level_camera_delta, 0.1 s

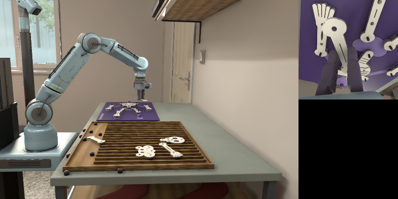R -51 233 1338, 1 100 0, -76 0 -65, 15. Base. Camera 1173, 0 18 98, 100 -2 0

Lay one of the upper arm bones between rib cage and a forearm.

R500507559500489500496
